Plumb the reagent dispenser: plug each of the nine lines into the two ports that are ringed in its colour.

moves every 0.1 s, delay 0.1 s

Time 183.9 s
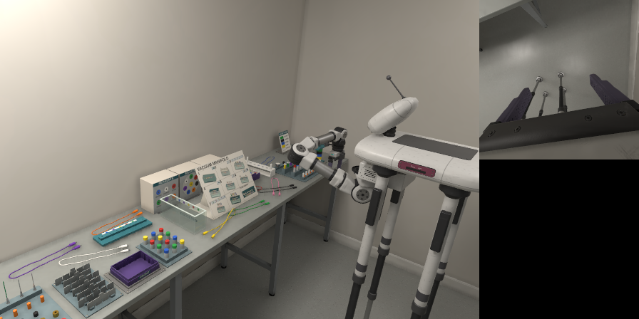C521 R650683725500600501567499575110e582640667

hold
R500497500
R500491500e500491500
R500482500e500482500
R500475500e500476500
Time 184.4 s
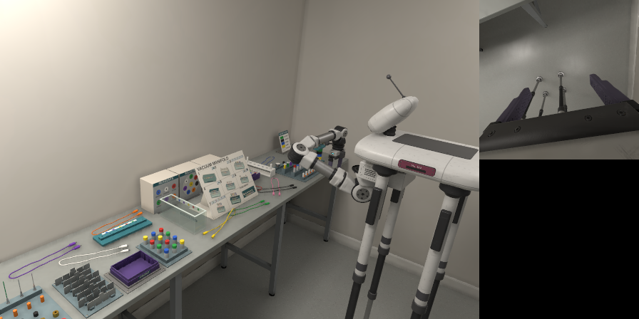C521 R650678725500600501567499575110e582637667

R500473500e501475500
R500475500e500477500
R500478500e500478500
R500480500e500479500
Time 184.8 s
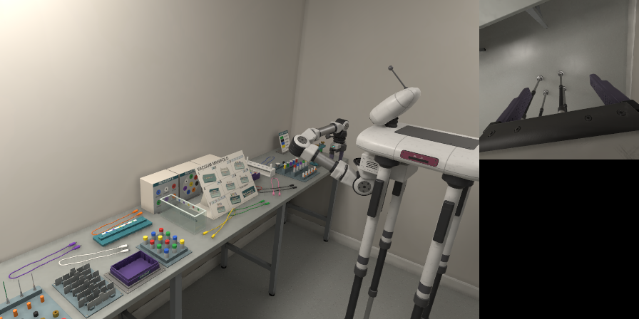C521 R650669725500600501567499575110e582627667

R500485500e499481500
hold
hold
hold
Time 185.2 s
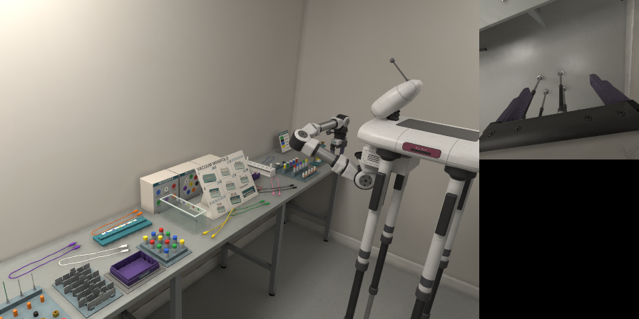C521 R650665725500600501567499575110e582622667

hold
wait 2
B500501500
B501503500
B502506500
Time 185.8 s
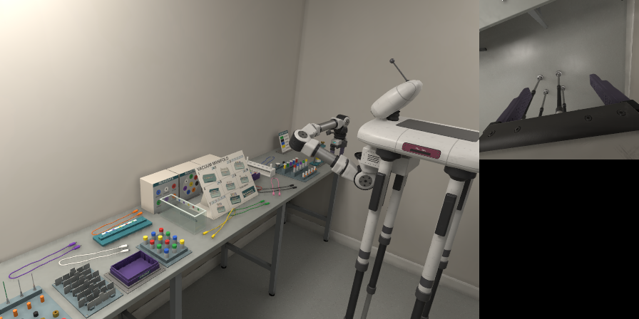C521 R650665724500600501567499575110e582622667

B502508500
B503510501
B503512501
B504514501
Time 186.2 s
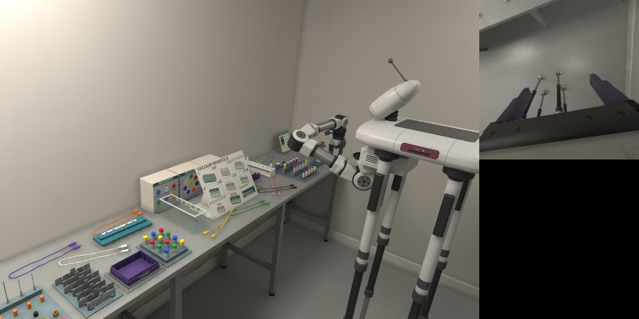C521 R647665722500600501567499575110e578622665

B504516500
B505518501
B506520501
B506523501
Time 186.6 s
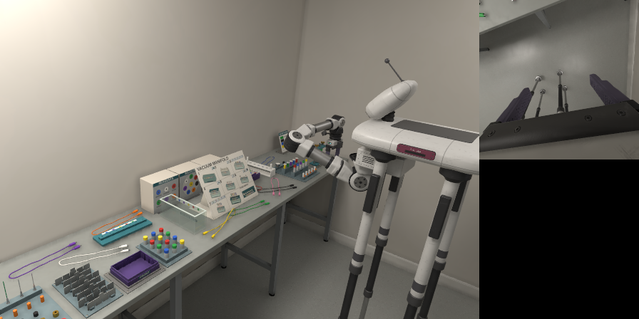C521 R640665718500600501566499575110e572622660

B507525501
B507526501
B508528501
B508530501
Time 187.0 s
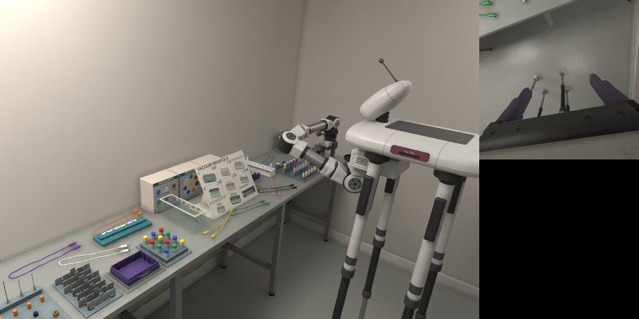C521 R631665712500600501566499575110e562622654

B509532501
B509533502
B509535502
B510536502
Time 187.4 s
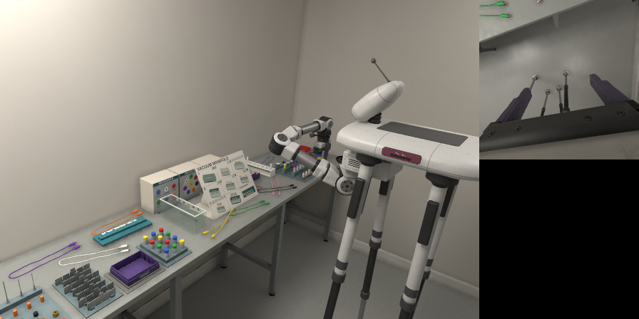C521 R619665705500600501566499575110e550622645

B511538501
B511539502
B511541502
B511542502
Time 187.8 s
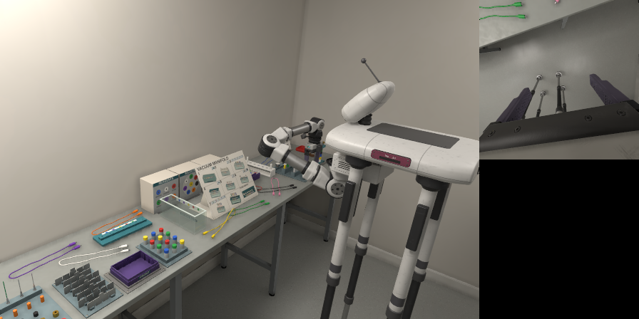C521 R604665696500600501565499576110e536622636

B512543501
B512544502
B512545502
B512545502
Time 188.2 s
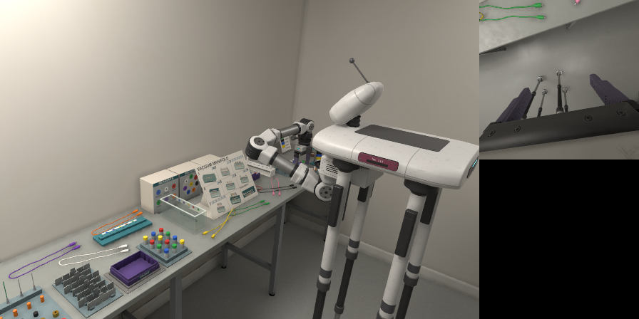C521 R588665685500600501565499576110e519622625

B513546502
B513547502
B513548502
B513548502
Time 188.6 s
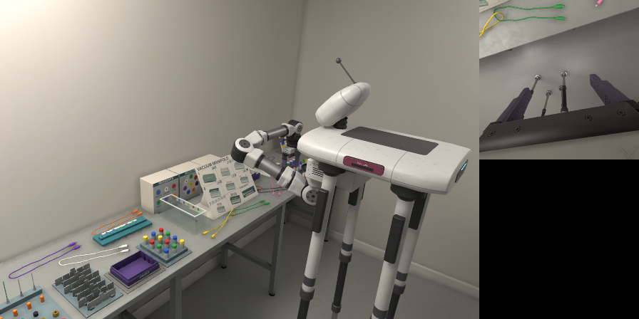C521 R571665674500600501565499576110e502622613

B514549502
B514549502
B513549502
B513549502
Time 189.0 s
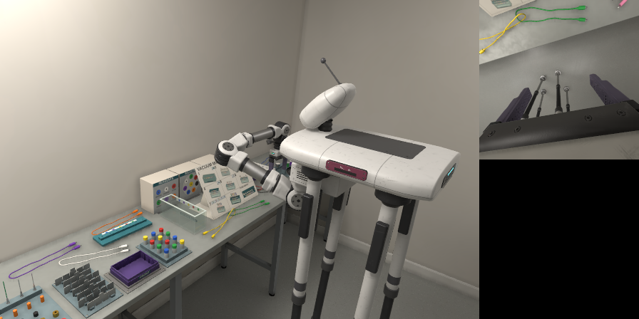C521 R553665662500600501564499577110e485622600

B513549502
B514549502
B513548503
B513548503
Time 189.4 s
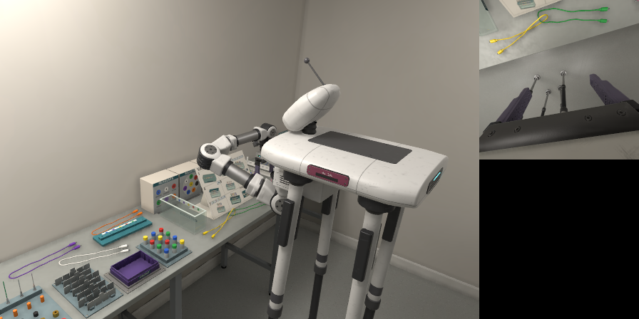C521 R535665649500600501564499577110e467622588

B513548502
B513548501
B513547502
B513546502
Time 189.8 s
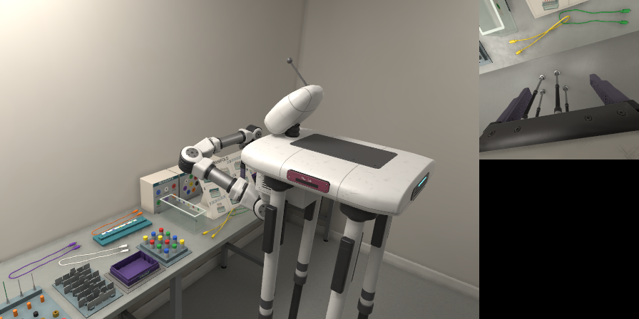C521 R515665636500600501563499577110e450622575

B513545502
B512544502
B511543502
B511542502
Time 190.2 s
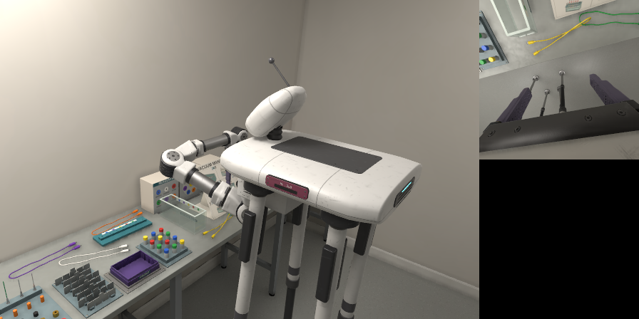C521 R500665626500600501563499578110e434622563

B511541502
B511540502
B511538502
B510537501
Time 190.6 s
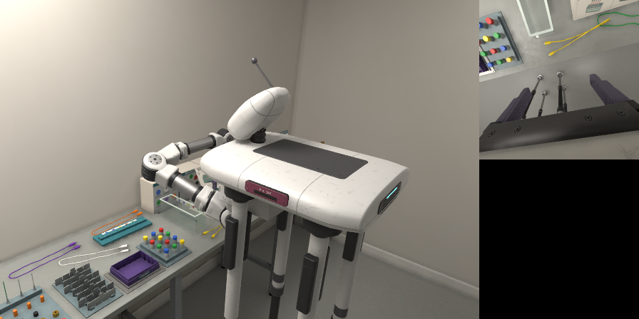C521 R486665615500600501562499578110e419622553

B510535501
B509534501
B509532502
B508531502
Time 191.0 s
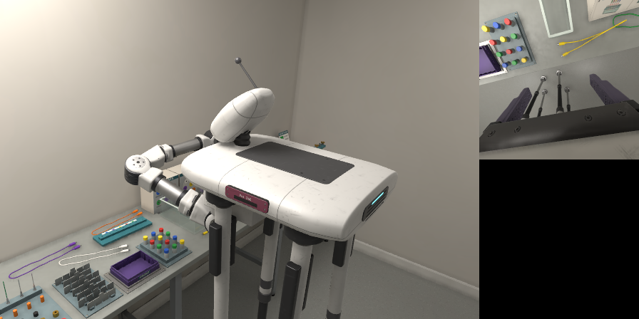C521 R473665606500600501562499578110e407622544

B508529501
B508527501
B507525501
B506523501
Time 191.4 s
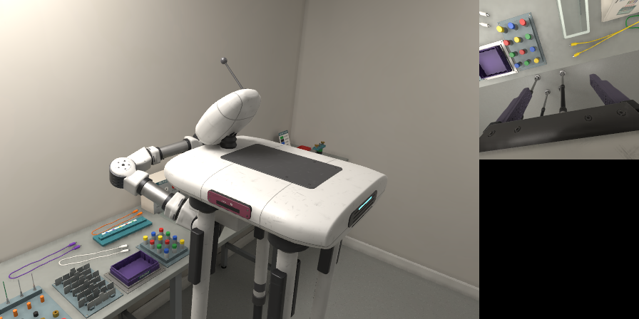C521 R463665599500600501562499579110e397622536

B506521501
B505519501
B505517501
B504514500
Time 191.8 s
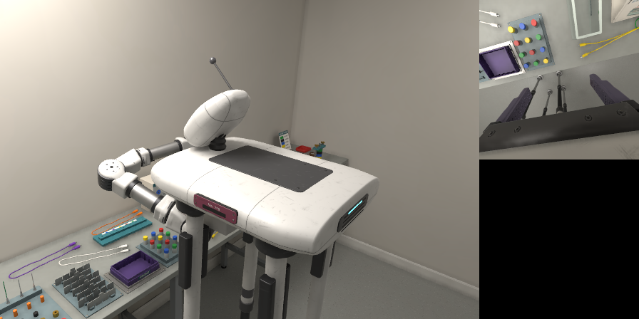C521 R455665593500600501562499579110e390622531

B504512500
B503510501
B502509501
B501506500
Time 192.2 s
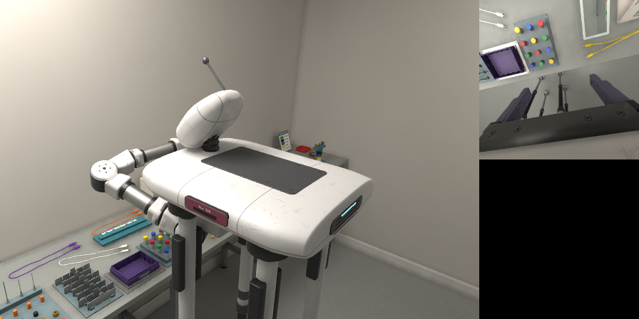C521 R451665590500600501561499579110e387622528

B501504500
hold
hold
hold
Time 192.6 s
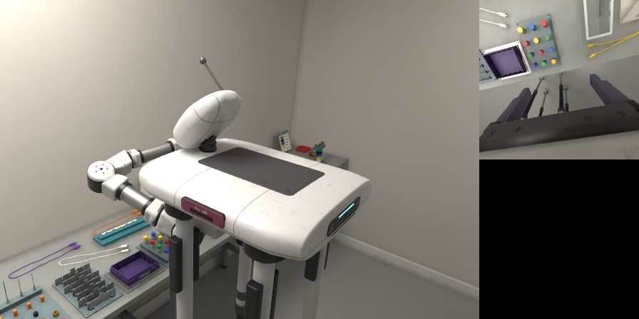C521 R450665589500600501561499579110e386622527

hold
R499506509
R496513521501500501500
R494522537502500503500
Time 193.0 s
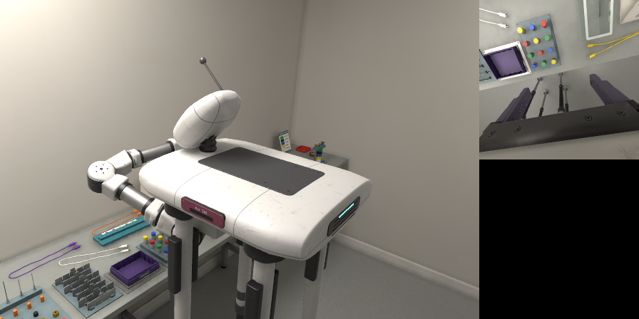C521 R449667593500600501561499579110e386623530

R492529549503500504500
R491534558503500504500
R490537561504500504500
R490538563504500504500
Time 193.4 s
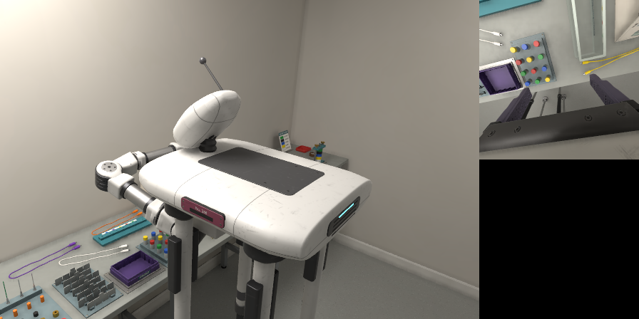C521 R444678612495600504561500579110e390628544

R490537562504500504500
R490536561504500504500
R490533556504500504500
R492526544503500504500
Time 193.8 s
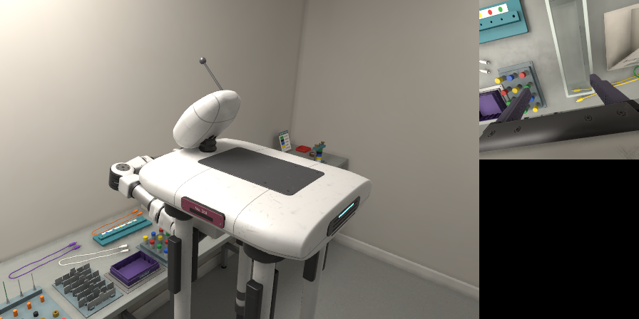C521 R438695640489599508561500579110e398636559

R495518530
R498508515502500501500
R499502505
hold
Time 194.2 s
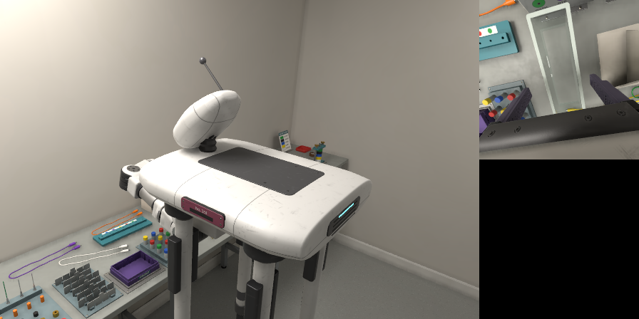C521 R436699648486599510561500579110e401639563

R500500500
R500502501
R500508502
R499516503
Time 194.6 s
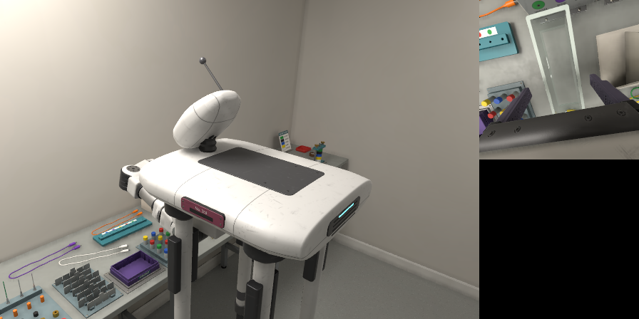C521 R436700648486598511561500579110e401639563

R499525503
R499531502
R500534501500501500500
R500532500
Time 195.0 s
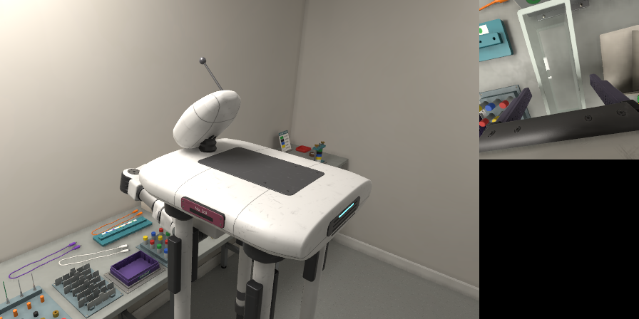C521 R436712649486599510561500579110e401645565

R500526500
R500518500
R500510500
hold
